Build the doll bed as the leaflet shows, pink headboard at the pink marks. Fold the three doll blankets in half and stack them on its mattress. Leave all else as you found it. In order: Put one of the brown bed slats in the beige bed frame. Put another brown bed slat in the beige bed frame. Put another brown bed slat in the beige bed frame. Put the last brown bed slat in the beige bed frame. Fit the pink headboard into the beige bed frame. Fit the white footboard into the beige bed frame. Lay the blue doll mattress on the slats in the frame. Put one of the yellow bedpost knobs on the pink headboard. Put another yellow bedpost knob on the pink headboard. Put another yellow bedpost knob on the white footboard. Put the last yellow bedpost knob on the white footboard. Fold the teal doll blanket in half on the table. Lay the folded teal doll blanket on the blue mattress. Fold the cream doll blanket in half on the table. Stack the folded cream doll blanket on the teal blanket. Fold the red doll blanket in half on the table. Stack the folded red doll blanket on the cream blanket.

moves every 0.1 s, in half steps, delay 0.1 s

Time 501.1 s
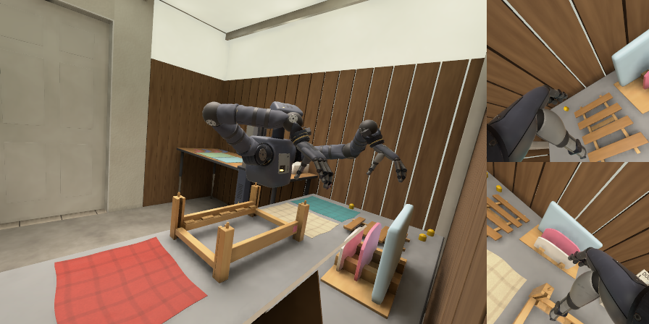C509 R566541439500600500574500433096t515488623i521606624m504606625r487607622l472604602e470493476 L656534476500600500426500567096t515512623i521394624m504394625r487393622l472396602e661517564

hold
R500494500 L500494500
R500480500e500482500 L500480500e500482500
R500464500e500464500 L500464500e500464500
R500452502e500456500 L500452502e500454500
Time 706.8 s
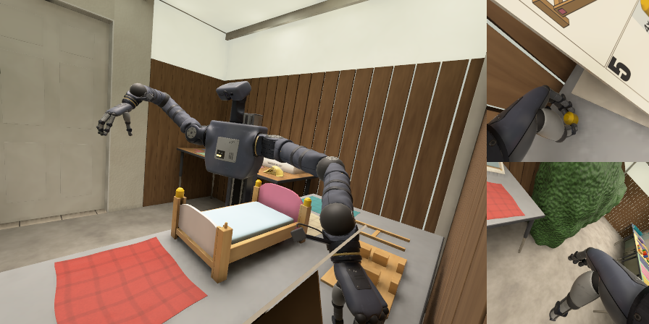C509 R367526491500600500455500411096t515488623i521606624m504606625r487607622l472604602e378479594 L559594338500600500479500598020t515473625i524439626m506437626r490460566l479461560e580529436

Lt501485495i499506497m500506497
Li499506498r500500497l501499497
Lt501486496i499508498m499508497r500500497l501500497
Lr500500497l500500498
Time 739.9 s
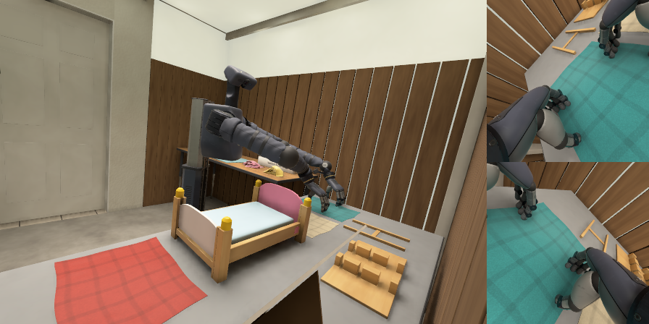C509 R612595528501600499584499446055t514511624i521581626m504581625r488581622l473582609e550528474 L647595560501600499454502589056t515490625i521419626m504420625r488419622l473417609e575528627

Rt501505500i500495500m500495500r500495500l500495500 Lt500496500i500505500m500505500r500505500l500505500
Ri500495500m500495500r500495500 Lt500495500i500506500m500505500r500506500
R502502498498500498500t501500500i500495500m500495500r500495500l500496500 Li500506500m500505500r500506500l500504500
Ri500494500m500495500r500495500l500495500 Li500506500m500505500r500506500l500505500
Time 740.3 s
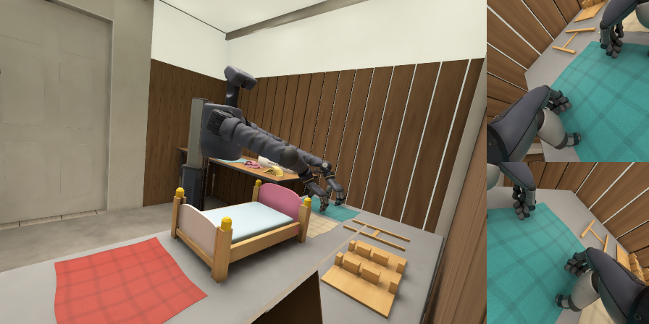C509 R611595528501600499584499446048t514512624i521575626m504574625r488575622l472577609e550528475 L647595560501600499454502589049t515489625i521426626m504426625r488425622l473422609e575528627

Ri500494500m500495500r500495500l500495500 Lt500495500i500506500m500505500r500506500
Ri500494500m500495500r500495500l500495500 Lt500494500i500506500m500505500r500506500l500505500
Ri500494500m500495500r500495500l500495500 Li500506500m500505500r500506500l500505500
Ri500494500m500495500r500495500l500495500 Lt500493500i500506500m500505500r500506500l500505500
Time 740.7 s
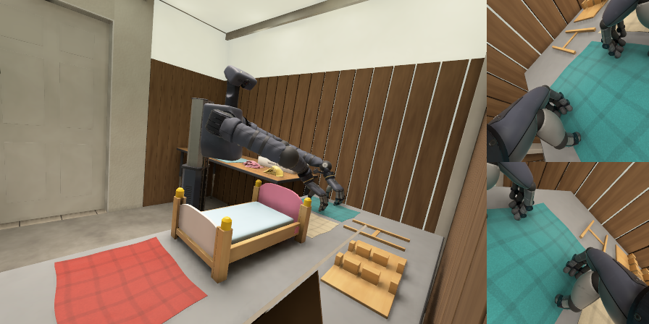C509 R612595528501600498584498446042t515511624i521567626m504568625r488569622l472571609e550528475 L647595560501600499454502589042t515489625i521434626m504432625r488433622l472428609e575528627

Ri500494500m500495500r500495500l500495500 Lt500498500i500506500m500505500r500506500l500505500
Ri500494500m500495500r500495500l500495500 Li500506500m500505500r500506500l500505500
Ri500494500m500495500r500495500l500495500 Li500507500m500505500r500506500l500505500
Ri500494500m500495500r500495500l500494500 Li500507500m500506500r500506499l500505500
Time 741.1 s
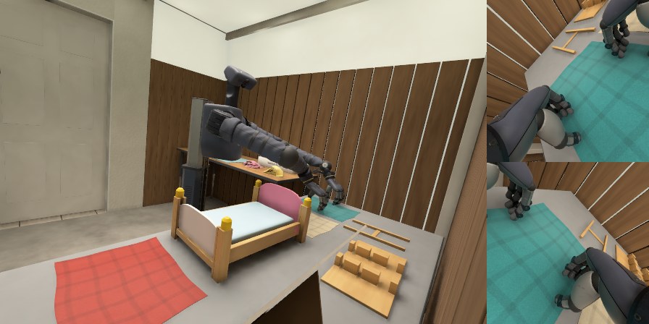C509 R612595528501600498584498446035t515510624i521560626m504562625r488562622l472564609e550528475 L647595560501600499454502589035t515489625i521441626m504438626r488441622l472435609e575528627

Ri500494499m500495500r500495500l500494500 Li500507500m500506500r500506499l500505500
Ri500493499m500495500r500495500l500494500 Li500508499m500506500r500506500l500506500
Ri500494500m500495500r500495500l501494500 Li500509498m500506500l500506500
Ri500496500m500495500r500494500l501494500 Lm500506499r500505500l500506500
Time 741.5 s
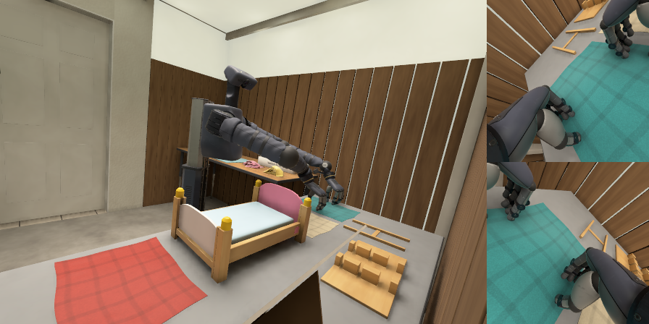C509 R612595528501600498584498446028t515510624i521552625m504556625r488556622l472557609e550528475 L647595560501600498454502589027t515489625i521449626m504445626r487448622l472442609e575528627

Ri500495499m500495500r500494500l500494500 Lm500506499r500504500l501506500
Rm500495500r500494500l500495500 Lt500493499l501506500
Rm500494499r500495500 Lt501479498i499504499m500502499r500502500
Rt501520498i499495498m500497498 Lt502468494i499509496m500504497
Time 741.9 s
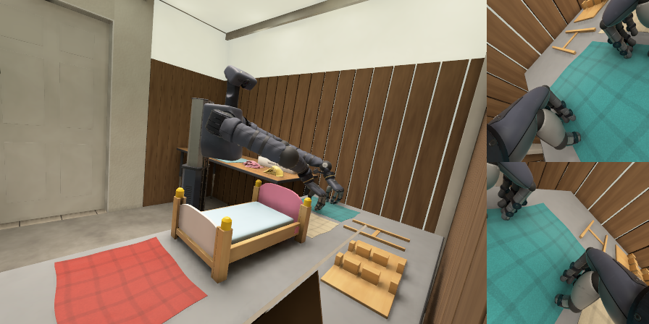C509 R612595528502600498584498446023t515511624i521547624m504551626r488549622l472550610e550528475 L647595560501600499454502589019t515488624i521455624m504452625r487452622l472449610e575528627

Rt502531495i499490495m500494496 Lt503463490i498512494m500507496
Rt503538491i498486493m501493496 Lt502474491m501508497l500501500
Rt502527492i498491495m501493497 Lt503480493i497508496
Rt502526491 Lt501500503i500495502m500497503
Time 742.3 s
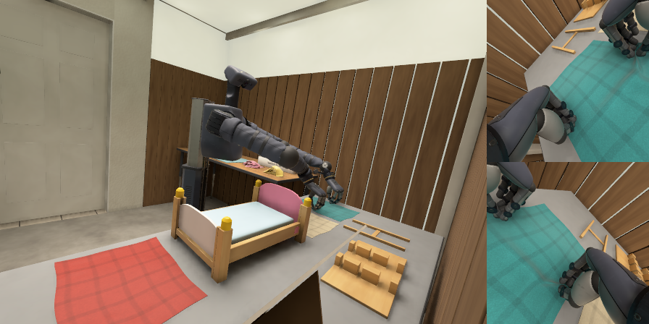C509 R612596528501600498584498446000t516528623i522542623m505545623r488547622l472549610e550528475 L647596560501600498454502589000t514465621i521458623m505457622r487453622l473451610e575529627

Rm500495498 Lt501499503
Rt502526491 Lt501497502
Lt501494501
L500500500t501493500
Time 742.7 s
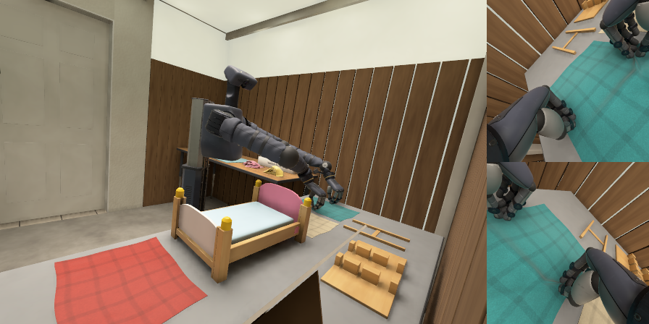C509 R612595528502600498584498446000t516530623i521544623m505544624r488547622l472549610e550528475 L647595560502600498454502589000t515464625i522453625m504454625r487453622l473451609e575528627

Lt500492500
Rt502526490 Lt500491499
Lt500491499
Lt502485494i498508497m500503498
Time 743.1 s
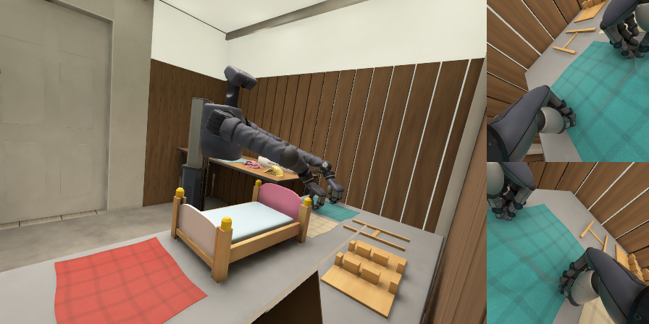C509 R612595528502600498584498446000t516530623i521544623m505544624r488547622l472549610e550528475 L647595560501600498454502589000t514461626i522451625m504453626r487453622l473451609e575528627

Rt502525491 Lt503475490i498513495m500506497
Rt501520494i498494497m499500499r499505501l499504501 Lt502482493i499507497m500501498r499495501l498496501
Rt500502499i500515503m498519503r498521502l496516503 Lt501506499i500487502m500488501r499482502l496484503
Rt499482501i501536503m499535503r499532502l498533501 L502502500t502524501i499470502m500463503r499467501l498467501
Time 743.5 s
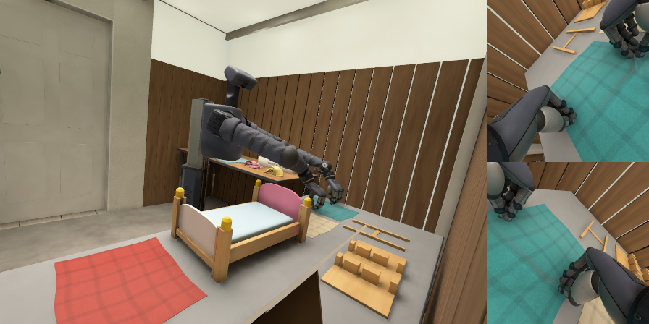C509 R612595528502600498584498446000t516531624i521546624m505546624r487550623l472551610e550528475 L647595560501600498454502589000t514457625i523451625m504452625r487450622l471449610e575528627

Rt499474502i501539502m500535502r499534499l501529500 Lt500538500i499466500m498461502r499469500l501470500
R500500500t499476501i500532499m501525499r502520498l502520498 Lt500533499i498469498m501469498r502482498l502479498
Rt500485499i499519497m501520497r502510498l502511497 Lt500523497m501480495r502489498l502489497
Rt500489499i500505499m500508499r501504499l502506498 Lt500514497i499495499m502490496r501494499l502494498
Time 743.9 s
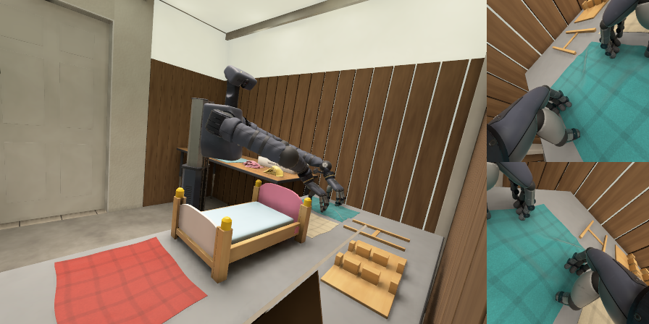C509 R612595528502600498584498446059t515511625i521586626m504583625r487585623l471585611e550527474 L647595560502600498454502589062t515490625i521414625m504413626r487418622l471415611e575528627

Rt500490499i500499500m499502500 Lt500511498m501500500
Rm499497501 Lm500505502
Lt500501500
Rt500498500 Lt500494502
